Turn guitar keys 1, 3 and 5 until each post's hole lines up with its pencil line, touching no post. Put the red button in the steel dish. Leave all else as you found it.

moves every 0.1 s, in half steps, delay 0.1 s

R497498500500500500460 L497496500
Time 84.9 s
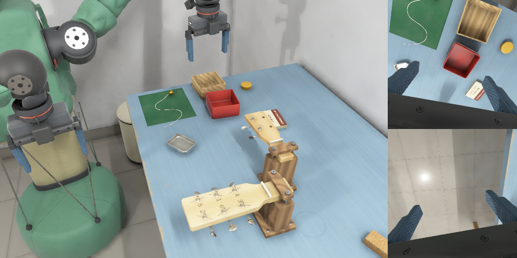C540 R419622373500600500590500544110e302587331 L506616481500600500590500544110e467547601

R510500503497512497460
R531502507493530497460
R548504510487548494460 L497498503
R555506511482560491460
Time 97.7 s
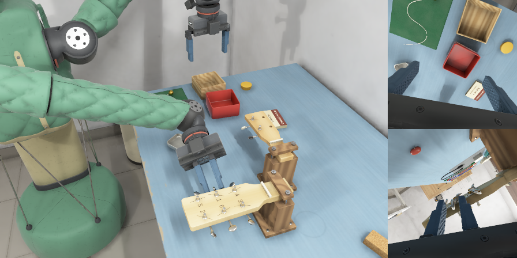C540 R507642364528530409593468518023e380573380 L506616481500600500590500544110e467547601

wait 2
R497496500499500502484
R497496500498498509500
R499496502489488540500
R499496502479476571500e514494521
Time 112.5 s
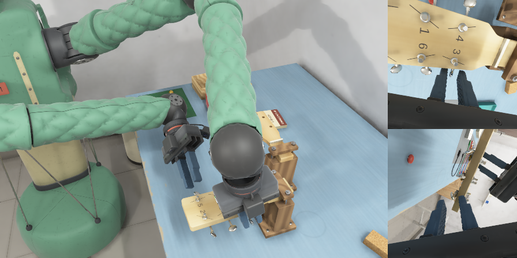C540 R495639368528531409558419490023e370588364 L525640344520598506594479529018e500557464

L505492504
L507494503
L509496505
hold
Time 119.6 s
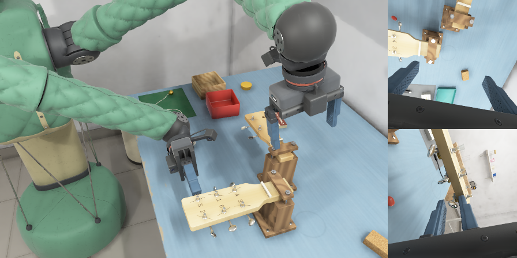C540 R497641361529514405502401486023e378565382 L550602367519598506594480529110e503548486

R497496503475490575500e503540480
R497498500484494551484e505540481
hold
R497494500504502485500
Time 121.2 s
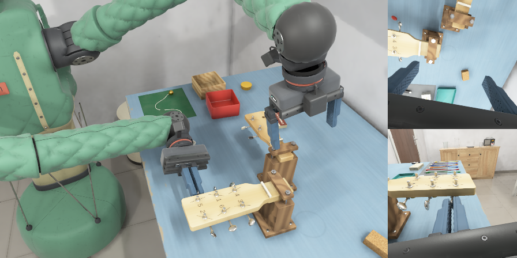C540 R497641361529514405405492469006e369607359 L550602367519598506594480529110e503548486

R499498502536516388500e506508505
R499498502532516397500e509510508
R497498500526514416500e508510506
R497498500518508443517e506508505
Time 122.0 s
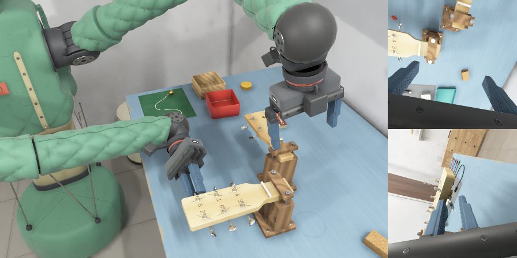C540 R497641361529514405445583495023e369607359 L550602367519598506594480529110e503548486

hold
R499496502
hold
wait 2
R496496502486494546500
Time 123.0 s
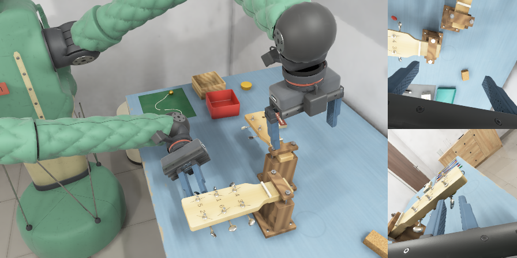C540 R497641361529513405410536477023e371594363 L550602367519598506594480529110e503548486

R496496502468484610500
R497496503468484613500
R497496500468484613500
R497496500467484612500e530442565
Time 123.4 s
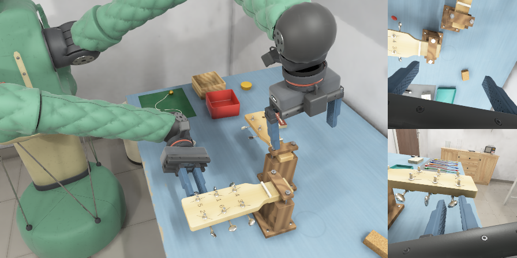C540 R497641361529514405416456468023e375576373 L550602367519598506594480529110e503548486

R496496502466484609500
R497496503470486604500e519488531
R497496500471486600500e508516499
R497498497472486596500e506526489
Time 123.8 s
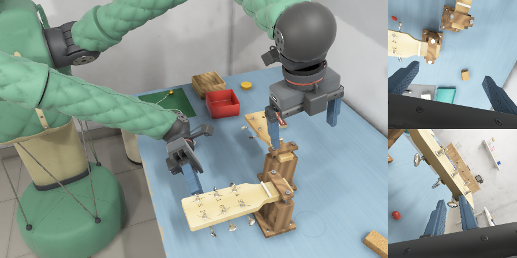C540 R497641362529513405468408477023e378564384 L550602367519598506594480529110e503548486

R497496500471486597500e510516503 L496498499
R497496503473488588500e508524496
R497496503477488576500e502540478
R496496502484492551484e502538478
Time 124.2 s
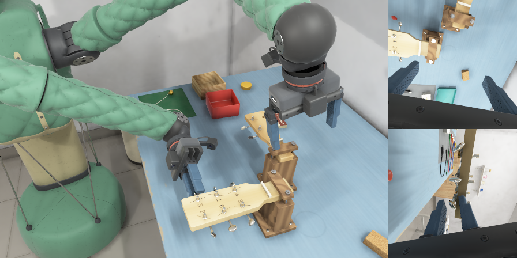C540 R497641361529514405540408499023e378565383 L550602367519598506594480529110e503548486

hold
R497496500504502485500
R497498500519510438500
R497498500529514403500
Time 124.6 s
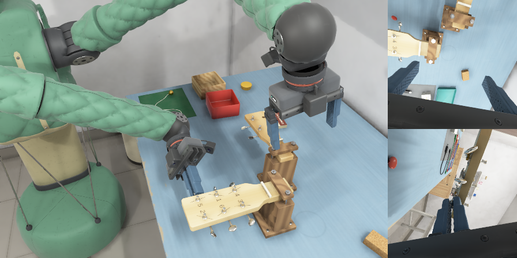C540 R497641361529514405546411501006e377568379 L550602367519598506594480529110e503548486

R497498500534516391500
R497498500535516387500
R497498500535516387500
R498498499535516387500
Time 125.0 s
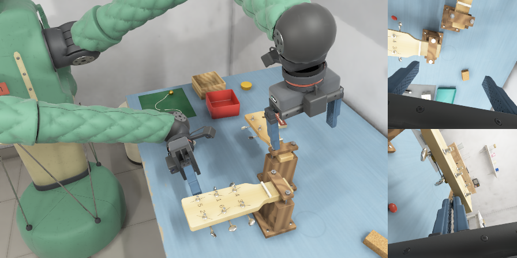C540 R497641361529514405481404480006e373582369 L550602367519598506594480529110e503548486

R498498499536516388500
R498500499536518388500
R498500499535518387500e498594486
R497500500536518385500e499556494
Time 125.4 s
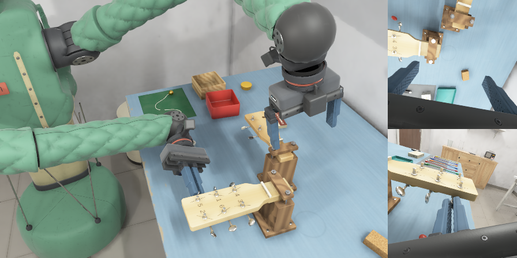C540 R497641361529514405413462468006e370602361 L550602367519598506594480529110e503548486

R497498500535516387500e506524502
R497500500532514393500e503510503
R497498500526512413500e505510504
R497498500519510441517e509508508
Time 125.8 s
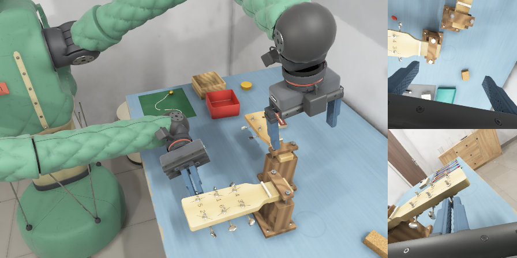C540 R497641361529514405408532476006e369607359 L550602367519598506594480529110e503548486

Re508494509 L497494500
hold
R499496502e511498509
hold
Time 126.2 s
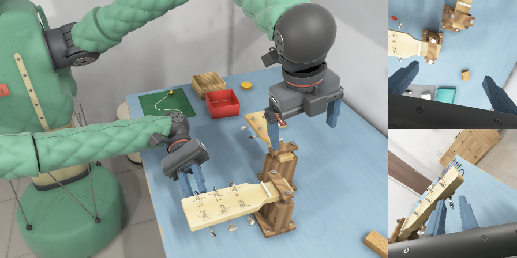C540 R497641361529514405419556484023e369605360 L550602367519598506594480529110e503549486

hold
hold
hold
hold
hold
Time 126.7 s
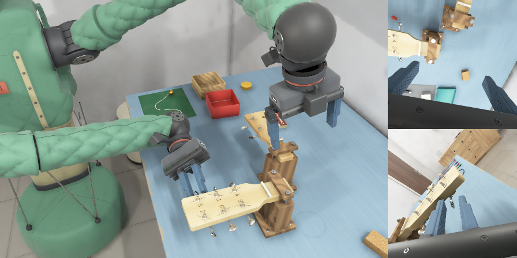C540 R497641361529514405419556484023e370604360 L550602367519598506594480529110e503548486

R492494519502494507500e507484508
R487494538505486517503e502450510
R488498547511472532500e492414509
R489504542516462547500e477422497
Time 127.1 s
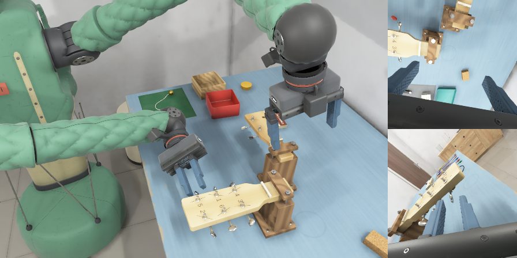C540 R496641366534519408416550479026e369598361 L550602367519598506594480529110e503548486

R491516534517452552500e458446479
R492528522515448551500
R499532507512444548500
R503532500511440547500
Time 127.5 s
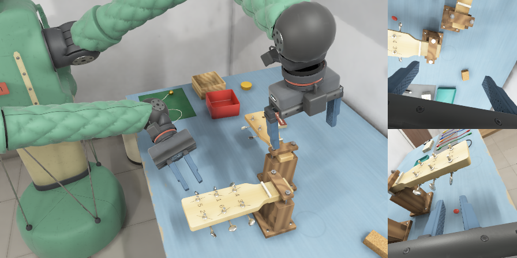C540 R495646372551543426414522454026e361584357 L550602367519598506594480529110e503548486

R507530495509438540500e455500469
R509530492508434538500e456520465
R513530490506434531500e464530468
R517532488506438525500e478534477
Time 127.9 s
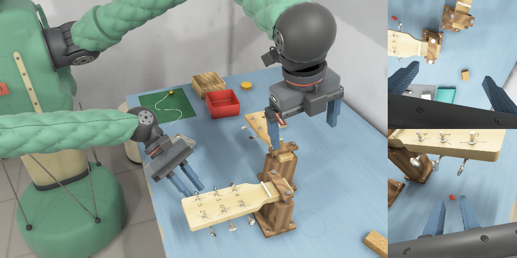C540 R496652371561561450434505425026e351583350 L550602367519598506594480529110e503548486

R519530489503458515500e499530492
R520524488
R512514494 L497496503
hold
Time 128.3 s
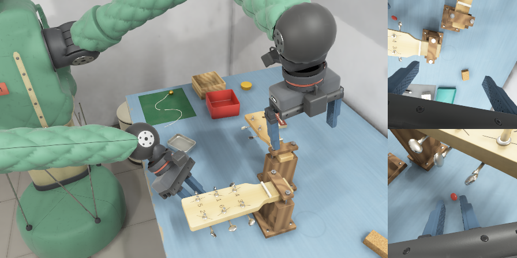C540 R500659369565570470458500409026e348586348 L550602367519598506594480529110e503548486

hold
hold
R507508495500494500500
R516518490500490500500
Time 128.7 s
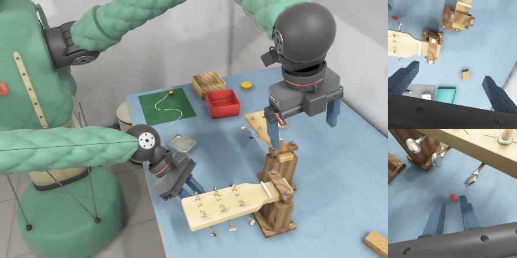C540 R501659368565570470459500409026e348587348 L550602367519598506594480529110e503548486

R520524488500490500500
R519520492 L497496500
R515514494
R510508498
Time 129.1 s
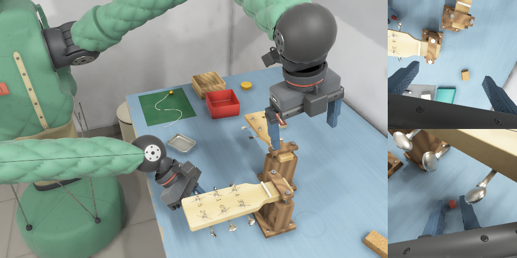C540 R505664366567570474464500407026e350591348 L550602367519598506594480529110e503548486

hold
R500500500
R499498502500500500497
hold
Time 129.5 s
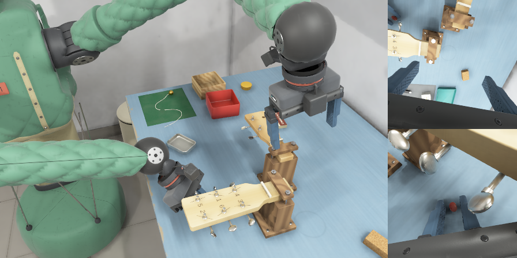C540 R506665366567570474464500407026e351593348 L550602367519598506594480529110e503548486

R499498502500498500497
R497498500500500500497
R497498500500500500497
R497498500500500500497
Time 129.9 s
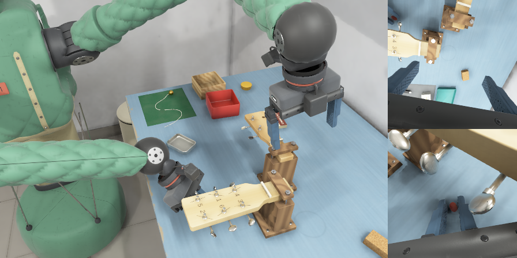C540 R507665366567570474464500407018e351593348 L550602367519598506594480529110e503548486

R499498502500500500497
R497498500500500500497
R499498502500500500497
R497498500500500500497
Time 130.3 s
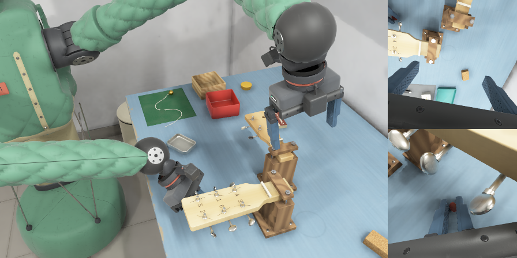C540 R507665366567570474464500407014e351593348 L550602367519598506594480529110e503548486

hold
R497498500500500500497
R497498500500500500497
R497498500500500500497
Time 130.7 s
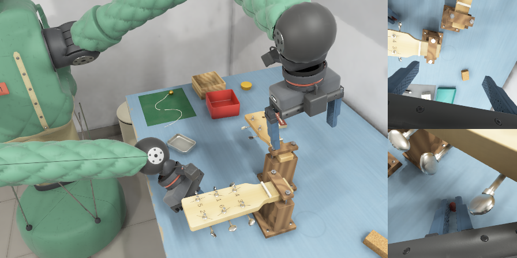C540 R507665366567570475464500407013e351593348 L550602367519598506594480529110e503548486

hold
hold
R490488510
R480476522e499490502
R471466543500502500497e497480503
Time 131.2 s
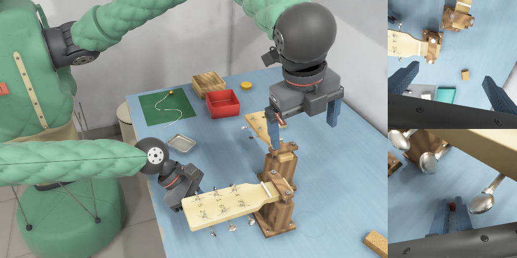C540 R506665366567570475464500407012e351593348 L550602367519598506594480529110e503548486

R467464563500504500500e504476508
R465466585500510500500e514480514
R462470598500514500500e525482520
R466476603500518500500e534482528
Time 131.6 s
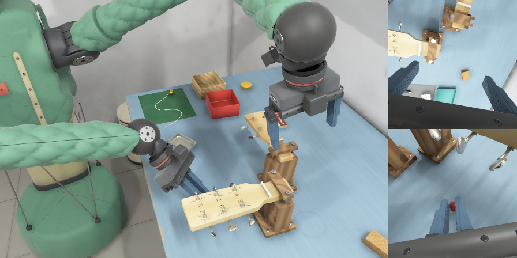C540 R501660375566570473462500407012e350586349 L550602367519598506594480529110e503548487

R466480606500520500500e541482533
R468484600499520502500e548490536
R471486600499518502500e551492539
R472490596500516500500e550494540
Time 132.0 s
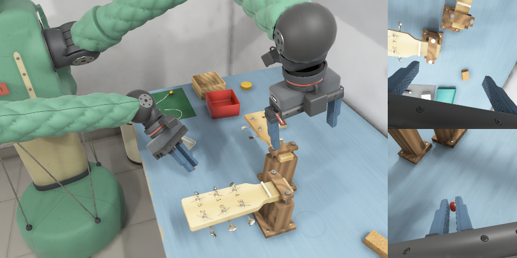C540 R493655399562570464449500414012e356580355 L550602367519598506594480529110e503548486

R475494588500514500500e547494540
R479494578500512500500
R483496569500510500500
R484500561500508500500
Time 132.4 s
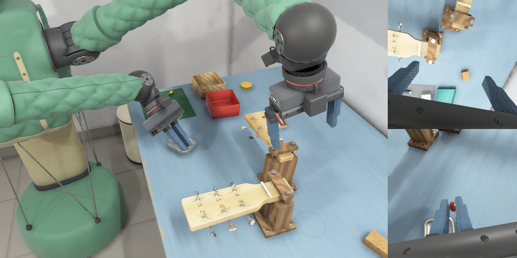C540 R488654417558570457441500419012e365577363 L550602367519598506594480529110e503548486

R486504553
R488506544
R491508534
R494506521e514510508
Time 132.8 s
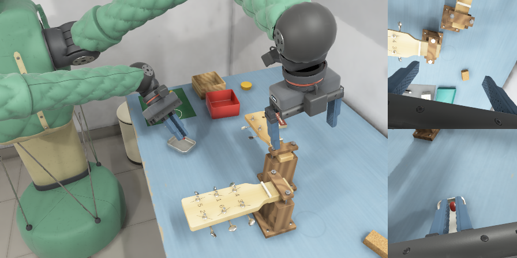C540 R486655428556570455438500422012e370578368 L550602367519598506594480529110e503548486

Re507508503
hold
hold
hold
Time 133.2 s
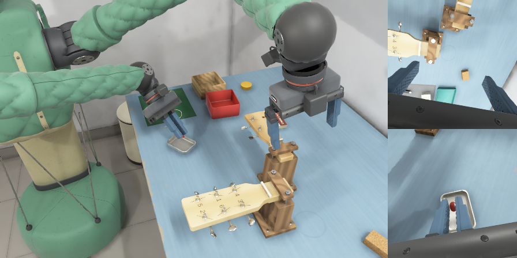C540 R485656431556570455438500421012e372578369 L550602367519598506594480529110e503548486

R498510499
R500526497
R500532497
R500526497
R498520499
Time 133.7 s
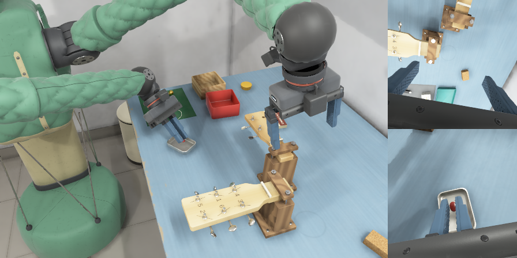C540 R486661430556570455438500422012e372580369 L550602367519598506594480529110e503548486

R498516499e507518501
Re506510502
hold
hold
